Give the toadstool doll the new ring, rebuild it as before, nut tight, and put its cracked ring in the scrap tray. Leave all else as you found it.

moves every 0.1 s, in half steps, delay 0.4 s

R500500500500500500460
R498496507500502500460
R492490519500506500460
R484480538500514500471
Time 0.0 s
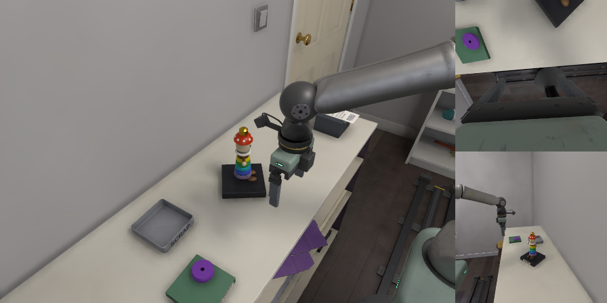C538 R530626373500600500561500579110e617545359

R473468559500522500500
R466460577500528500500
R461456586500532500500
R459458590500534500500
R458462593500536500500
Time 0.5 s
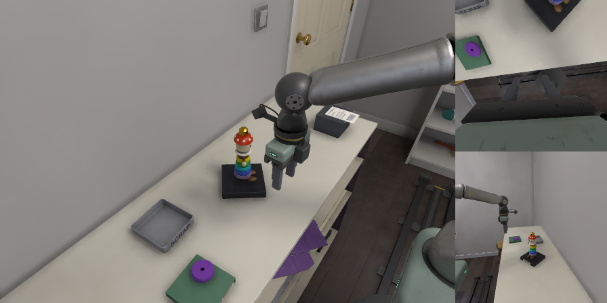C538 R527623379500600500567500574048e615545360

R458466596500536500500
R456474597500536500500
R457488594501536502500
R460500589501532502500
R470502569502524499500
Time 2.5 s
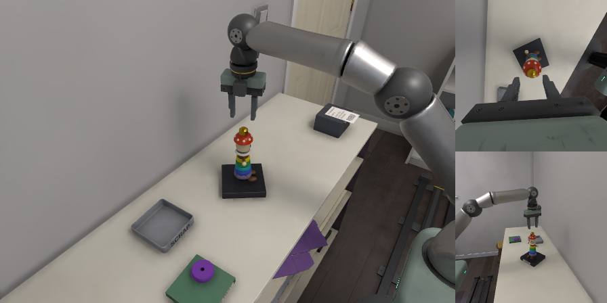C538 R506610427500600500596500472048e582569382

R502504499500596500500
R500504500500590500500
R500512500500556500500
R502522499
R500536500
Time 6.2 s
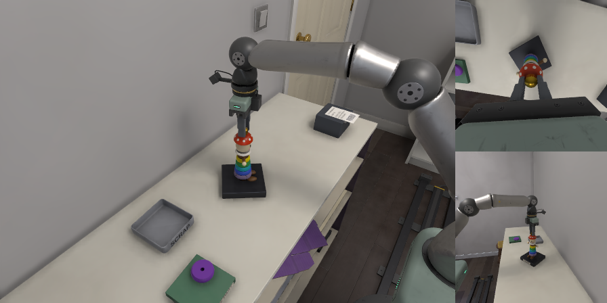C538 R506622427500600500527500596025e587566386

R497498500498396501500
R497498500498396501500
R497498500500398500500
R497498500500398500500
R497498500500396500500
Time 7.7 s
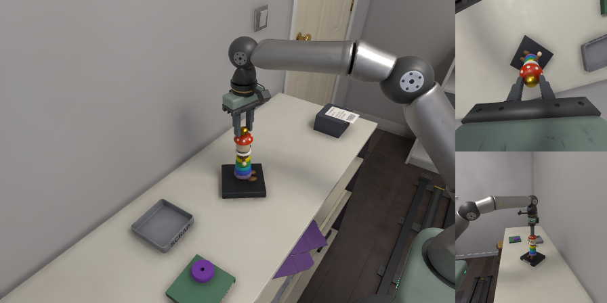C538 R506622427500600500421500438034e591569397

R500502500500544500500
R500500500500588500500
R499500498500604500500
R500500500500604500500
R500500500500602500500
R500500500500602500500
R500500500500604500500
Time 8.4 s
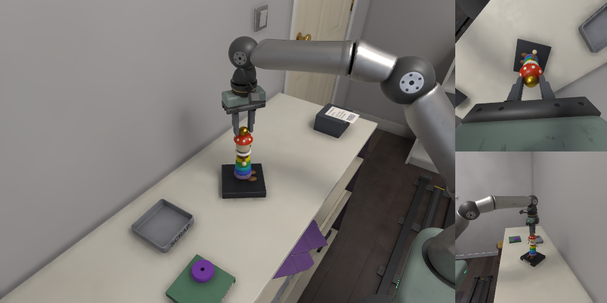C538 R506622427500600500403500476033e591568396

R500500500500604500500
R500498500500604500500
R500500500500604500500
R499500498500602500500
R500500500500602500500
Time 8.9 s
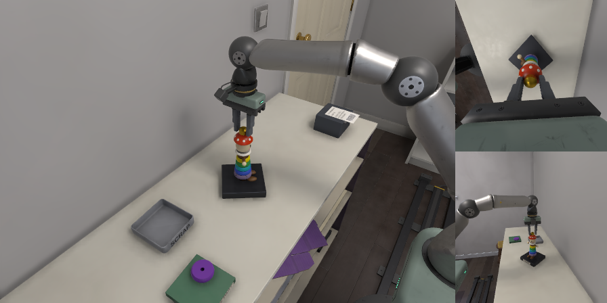C538 R506622427500600500427500568033e589567392

R500500500500604500500
R500500500500604500500
R500500500499602498500
R500500500500602500500
R500502500500604500500
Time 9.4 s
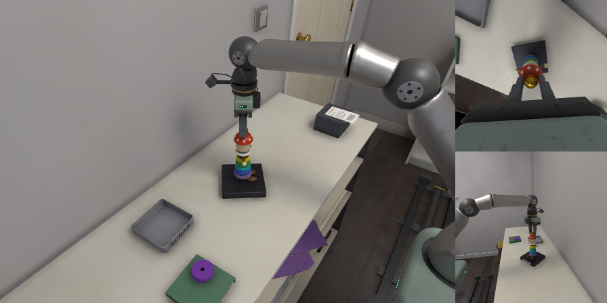C538 R506622427500600500516500599033e587566387

R499500498500604500500
R500500500500604500500
R500500500500604500500
R500500500500602500500
R500500500500602500500
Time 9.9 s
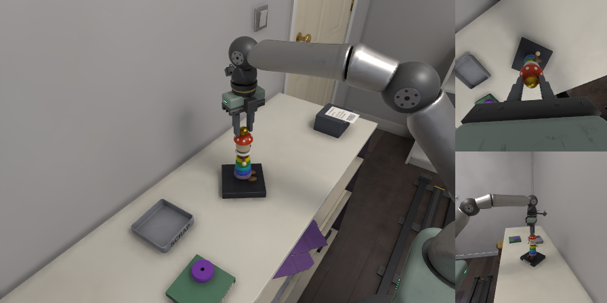C538 R506622427500600500591500541033e585566383

R500498500500604500500
R499500498500604500500
R500502500500602500500
R500500500500602500500
R500500500500596500500
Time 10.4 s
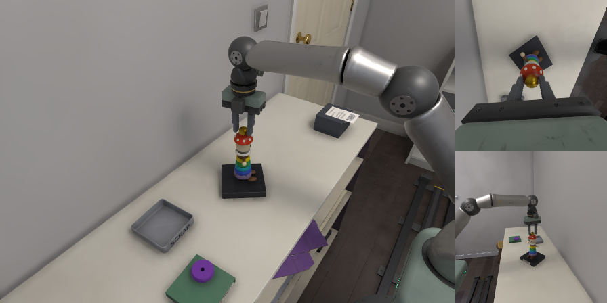C538 R506622427500600500585500447033e583567379

R500500500500582500481
R500500500500548500500
R500500500500506500500
R500500500500454500500
R500500500500412500500
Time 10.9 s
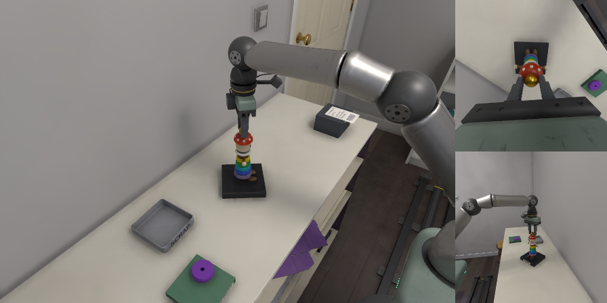C538 R506622427500600500508500400033e580568376

R500500500500394500500
R498500501500390500500
R498500501500390500500
R498500501500390500500
R498500501500390500500
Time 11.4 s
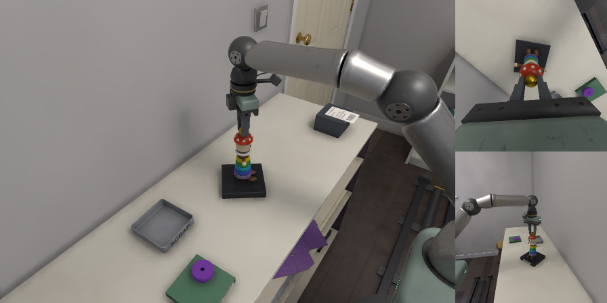C538 R506622426500600500538500408025e581567376

R497500502500390500500
R497500502500390500500
R497500502500390500500
R497500502498390501500
R497500502498390501500
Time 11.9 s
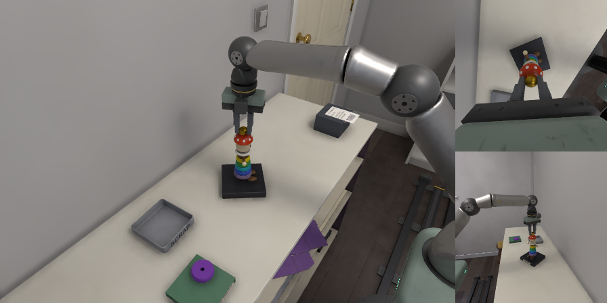C538 R506622426500600500599500487025e583567380

R496500501500390500500
R494500502501390502500
R494500502500390503500
R494500502500390503500
R494500499498390501500
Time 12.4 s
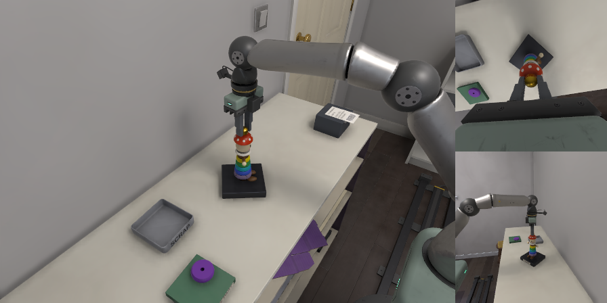C538 R506622426501600500562500579025e586566384

R494500499498390501500
R494500499498390501500
R494500499498390501500
R494500499498390501500
R496500498498390501500
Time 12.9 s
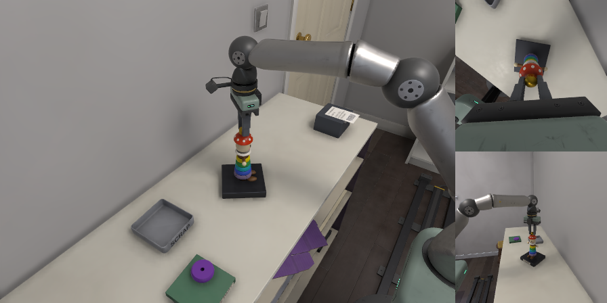C538 R506622427501600500463500593025e588567388

R496500498498390501500
R496500498498390501500
R496500498498390501500
R498500497498398501500
R498500497498436501500
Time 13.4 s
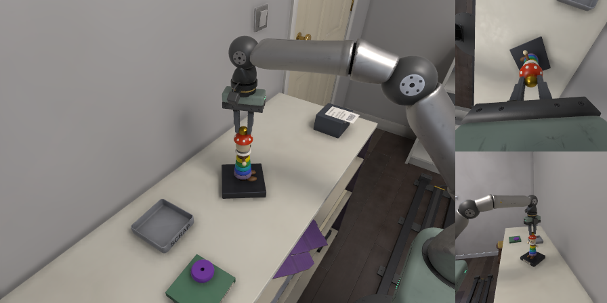C538 R506622427500600501401500515025e590567393

hold
R499500498500496500500
hold
hold
R499500498500512500510
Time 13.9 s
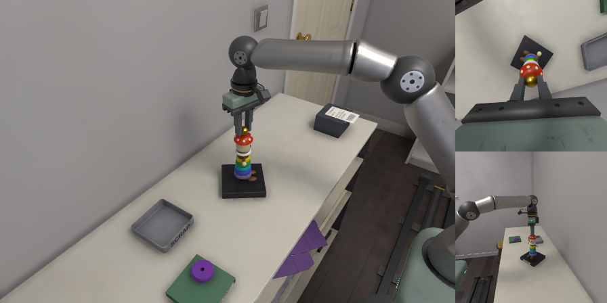C538 R506622427500600500421500439025e591569397

R499500498500530500508
R499500498500564500500
R500500500500594500500
R500500500500608500500
R500500500500610500500
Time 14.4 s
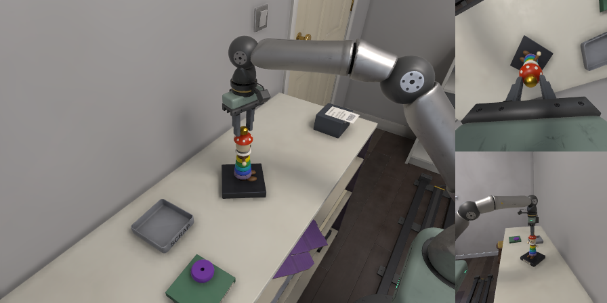C538 R506622427500600500418500443035e591569397

R500500500500610500500
R500500500500610500500
R500500500500610500500
R500500500500608500500
R500500500500610500500
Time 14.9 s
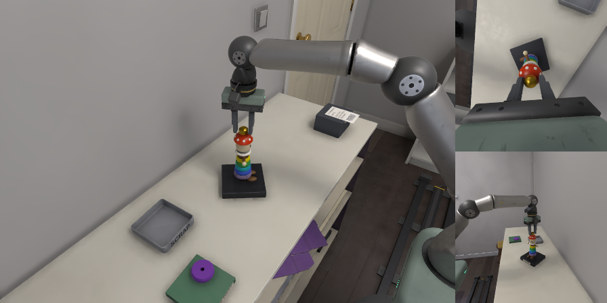C538 R506622427500600500405500530033e590568393

R500500500500610500500
R500500500500610500500
R500500500500610500500
R500500500500610500500
R500500500500610500500
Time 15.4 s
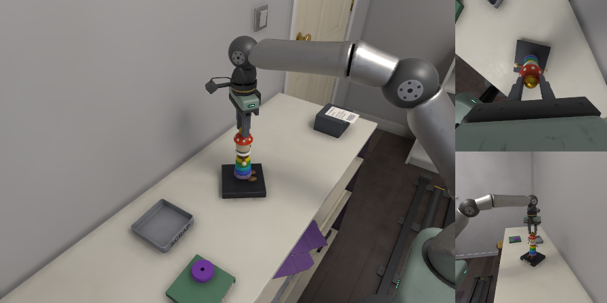C538 R506622427500600500479500598033e588567388

R500500500500610500500
R500500500500608500500
R500500500500608500500
R500500500500610500500
R500500500500610500500
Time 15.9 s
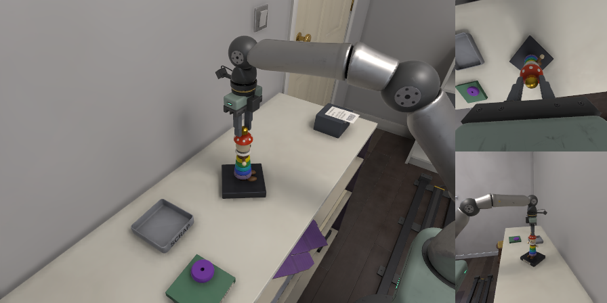C538 R506622427500600500574500568033e586566384

R500500500500610500500
R500500500500610500500
R500500500500610500500
R500500500500610500500
R500500500500608500500
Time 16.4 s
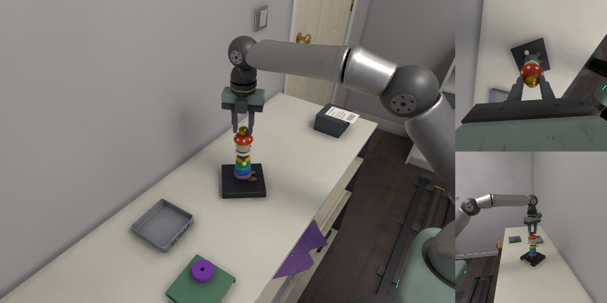C538 R506622427500600500596500471033e583567380

R500500500500600500500
R500500500500584500481
R500502500500548500500
R500502500500506500500
R500502500500454500500
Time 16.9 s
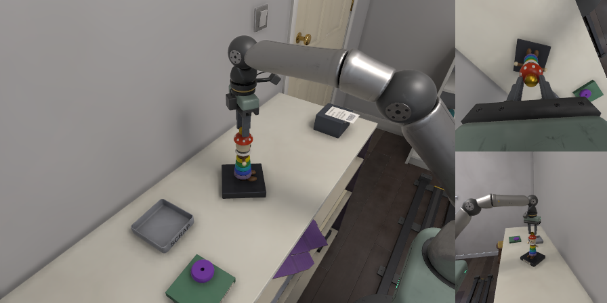C538 R506622427500600500524500403033e581568376

R500502500500410500500
R500502500500392500500
R500502500500390500500
R500502503500390500500
R500500503500390500500
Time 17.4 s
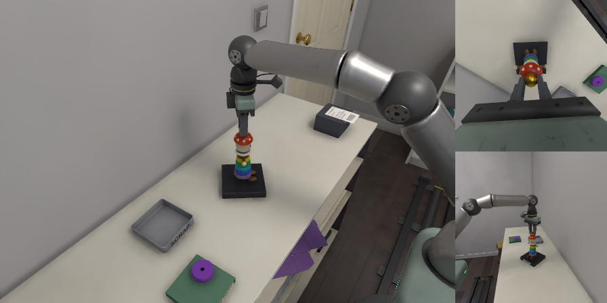C538 R506622427500600500509500400025e580568376

R500500503500390500500
R498500504500390500500
R498500504500390500500
R497500502500390500500
R495500504500390500500
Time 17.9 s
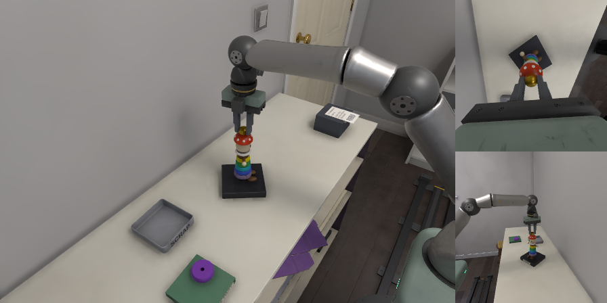C538 R506622426500600500594500466025e583567379

R495500504500390500500
R495500504500390503500
R494500502500390503500
R494500502500390503500
R494500502500390503500
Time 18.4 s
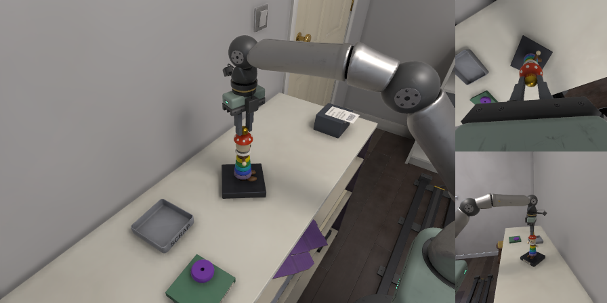C538 R506622426501600500577499564025e585566383

R493500501500390503500
R494500499500388503500
R494500499500390503500
R494500499500390503500
R494500499498390501500
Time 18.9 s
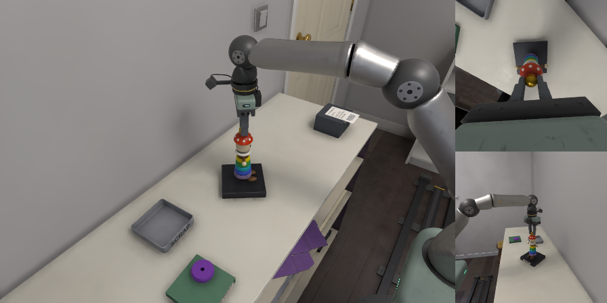C538 R506621427501600500483500599025e587567388

R496500498498390501500
R496500498500390503500
R496500498498388501500
R496500498500390500500
R496500498500398500500
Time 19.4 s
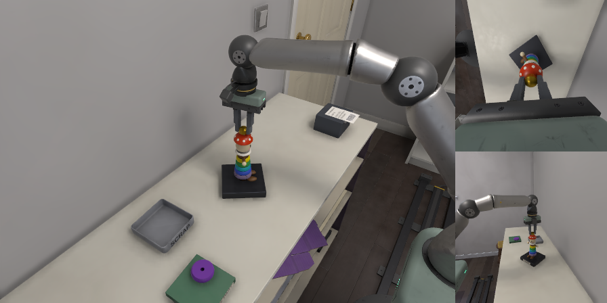C538 R506621427501600500406501535025e589567392

R498500497498436501500
R499500498498478501500
hold
hold
R499500498500512500510
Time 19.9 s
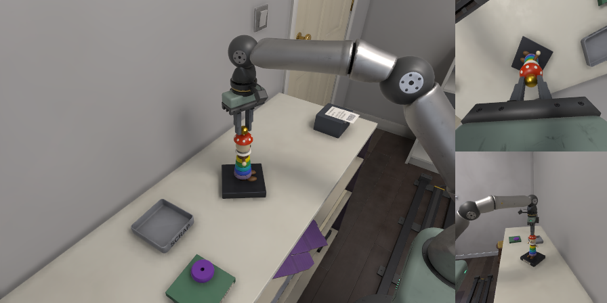C538 R506621427501600500419501442025e590569396

R499500498500528500508
R499500498498562501500
R500500500500594503500
R500500500500608500500
R500500500500610500500
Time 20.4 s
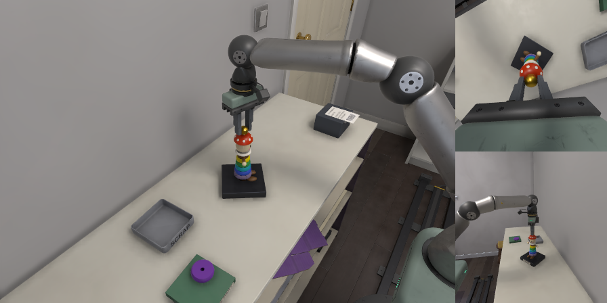C538 R506621427501600500417501444034e591569396

R498500501500610500500
R500498500500610500500
R500500500500610500500
R500500500500610500500
R500500500499608498500
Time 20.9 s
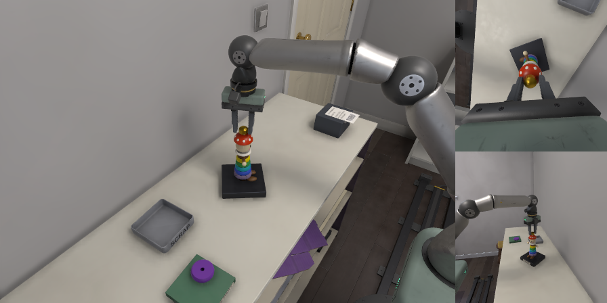C538 R506622427500600500405500531033e590567393

R500500500499608498500
R500500500500610500500
R500500500500610500500
R500502500500610500500
R500502500500610500500
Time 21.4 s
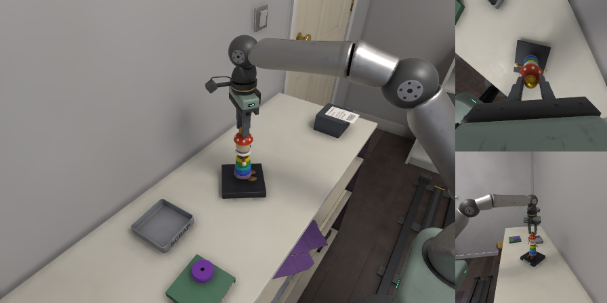C538 R506621427500600500478500598033e588567388

R500498500500610500500
R500500500500610500500
R500500500500610500500
R500500500500610500500
R500500500500608500500
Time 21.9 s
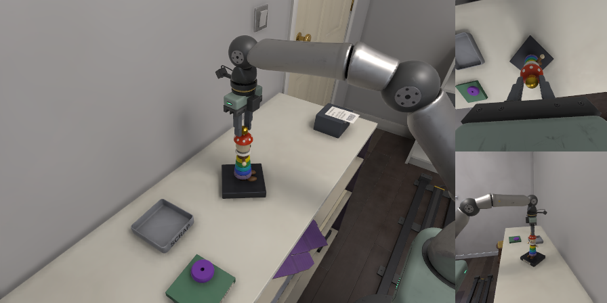C538 R506621427500600500574500568033e586566384

R500500500500608500500
R500500500500610500500
R500500500500610500500
R500500500500610500500
R500500500500608500500
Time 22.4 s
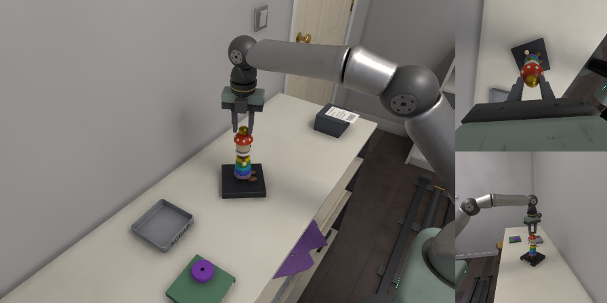C538 R506621427500600500596500471033e583567380

R500500500500600500500
R500500500500584500481
R500502500500548500500
R500502500500506500500
R500502500500454500500
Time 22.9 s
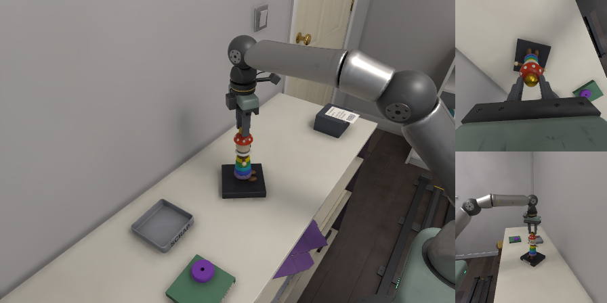C538 R506621427500600500524500403033e581568376

R500502500500410500500
R500502500500392500500
R501502502500390500500
R500500503500390500500
R500500503500390500500
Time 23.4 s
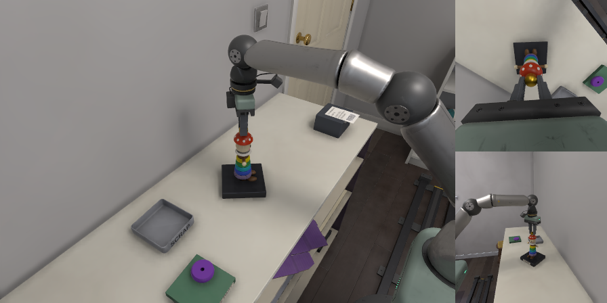C538 R506621427500600500518500402025e580568375

R500500503500392500500
R498500504500392500500
R498500504500390500500
R498500504500390500500
R495500504501390502500
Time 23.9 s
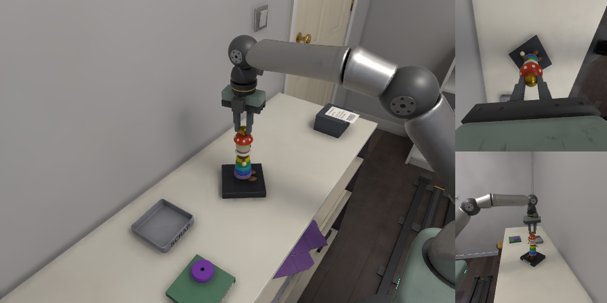C538 R506621426500600500590500457025e583567379

R495500504501390502500
R495500504500390500500
R494500502498390501500
R494500502500390503500
R494500502500390503500
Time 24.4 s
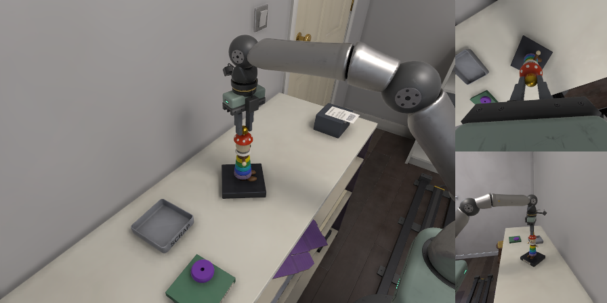C538 R506621426501600500577500564025e585566383

R493500501500390503500
R493500501500390503500
R493500501498390501500
R493500498498390501500
R493500498498390501500
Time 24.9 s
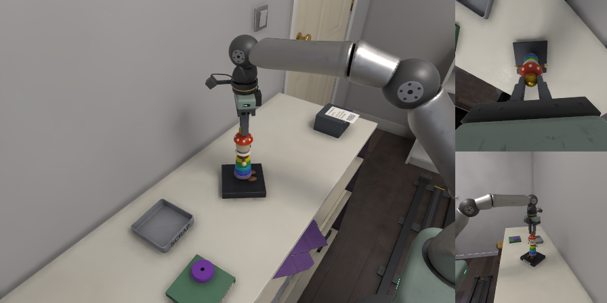C538 R507621427501600500483500599025e587566387

R495500496498390501500
R495500496498390501500
R495500496498390501500
R496500495498390501500
R498500497498396501500
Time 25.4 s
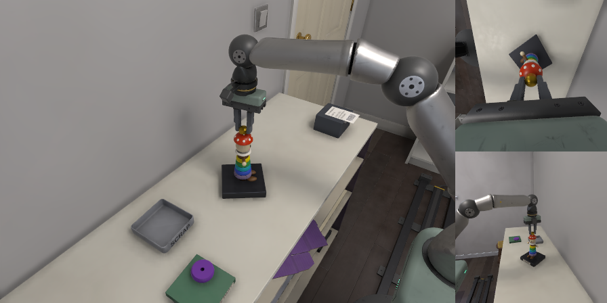C538 R506621427500600501406500535025e589567392

R498500497497436500500
R499500496499478498500
R499500496500496500500
hold
R499500496500502500510
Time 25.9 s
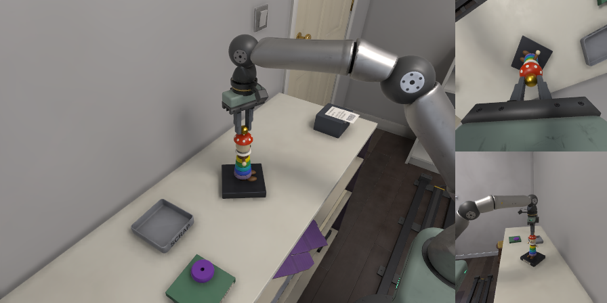C538 R506621427500600500419500442025e591568396

R500500497500512500508
R500500500500530500500
R498500501500562500500
R499500498500592500500
R500500500500608500500
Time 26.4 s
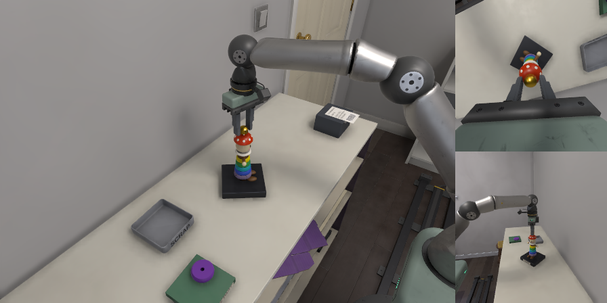C538 R506621426500600500420500439035e591569396

R501500502500610500500
R500500500500610500500
R500500500500610500500
R500500500500610500500
R500500500500610500500
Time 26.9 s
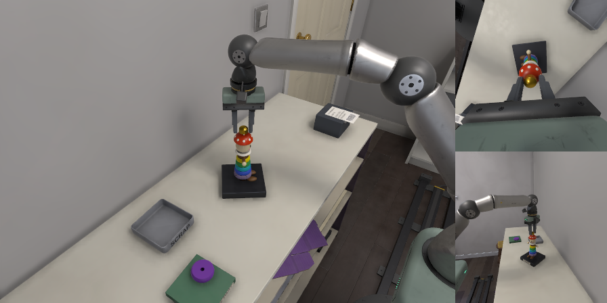C538 R506621427500600500400500510033e590568393

R500500500500610500500
R500500500500610500500
R500500500500610500500
R500500500500608500500
R500500500500608500500
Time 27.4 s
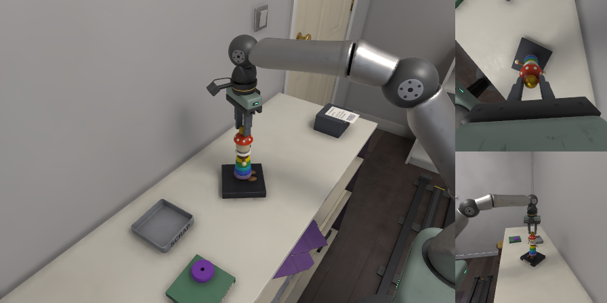C538 R506621427500600500459500591033e588567389

R500500500500610500500
R500500500500610500500
R500500500499610498500
R500500500500610500500
R500502500500610500500
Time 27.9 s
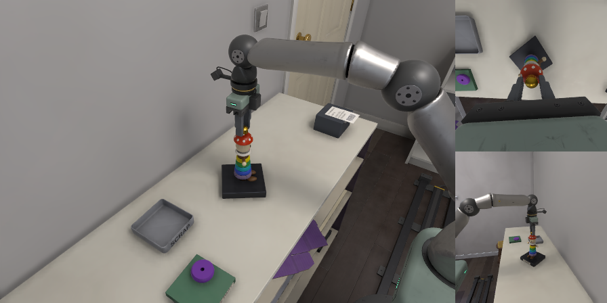C538 R506621427500600500558500582033e586566385

R500500500500610500500
R500500500500610500500
R500500500500610500500
R500500500500610500500
R500500500500608500500
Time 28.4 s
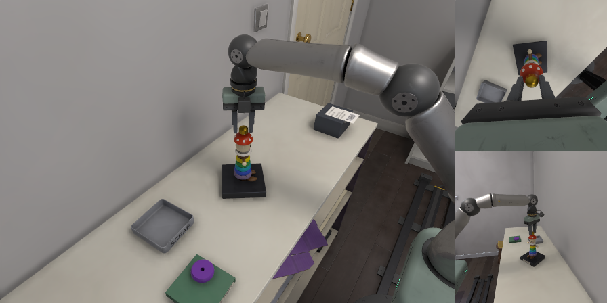C538 R506621427500600500600500491033e584567381

R500500500500608500500
R500500500500600500500
R500500500500584500481
R500500500500548500500
R500500500
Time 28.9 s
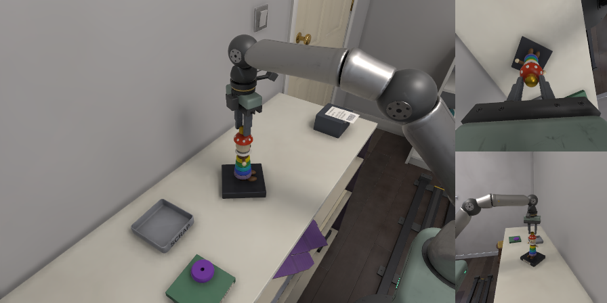C538 R506621427500600500543500410033e581567377

hold
hold
R500500500500452500500
R500500500500406500500
R500500500500392500500
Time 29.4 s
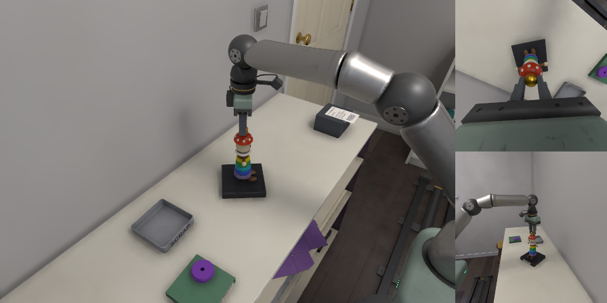C538 R506621427500600500494500400025e580568375

R500498500500392500500
R500498503500390500500
R500498503500390500500
R500498503500392500500
R498498504500392500500
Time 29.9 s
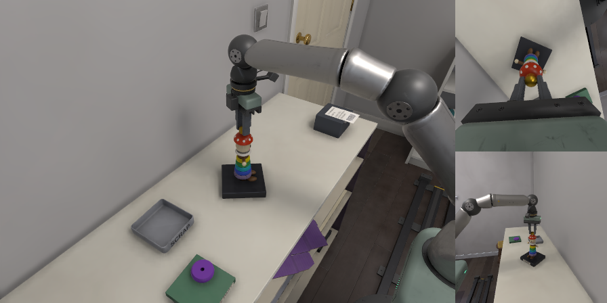C538 R506621426500600500556500417025e581567377

R498498504500390500500
R497496502501390502500
R495496504501390502500
R495496504501390502500
R495496504500392503500
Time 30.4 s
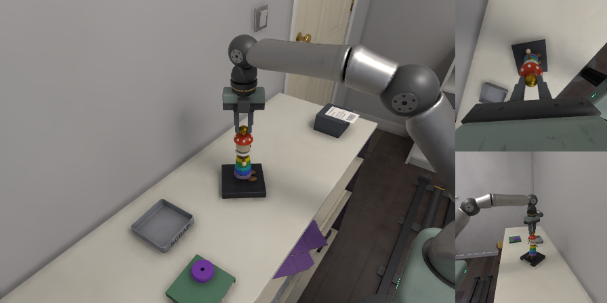C538 R506621426501600500600499507025e584567381

R494496502500392503500
R494496502500390503500
R494496502500390503500
R493494501500390503500
R493494501500390503500
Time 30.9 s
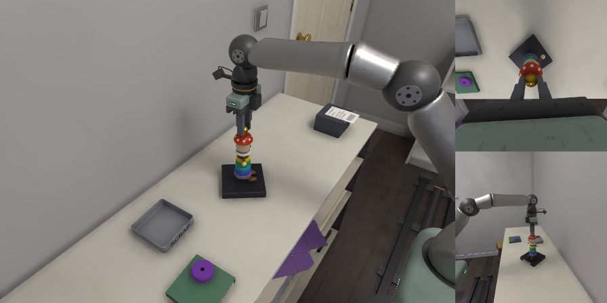C538 R507621426501600500545500589025e586566385

R494494499498390501500
R493494498498390501500
R493494498498390501500
R496498498498390501500
R501498502500392500500
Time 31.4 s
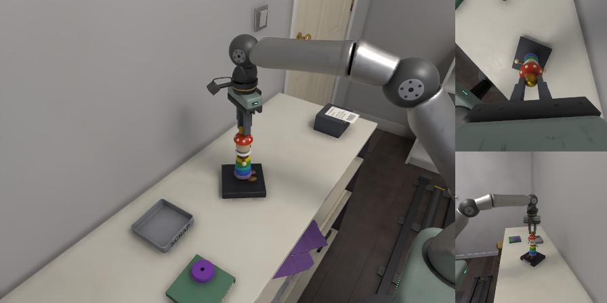C538 R506621427501600500445500584025e588567389

R501498502501400502500
R500500500500436500500
R500500500500478500500
hold
hold
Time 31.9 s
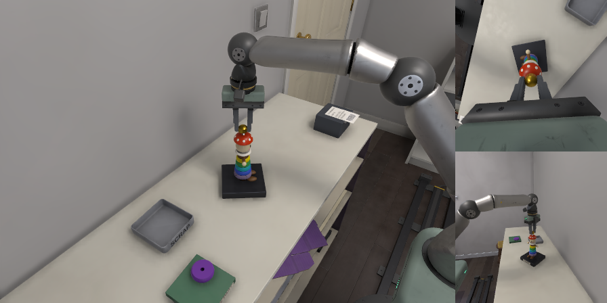C538 R506620427500600500400500496025e589568393

R500494500
R500490500500506500500
R500492500500540500500
R502496499500570500500
R513498497500556500500
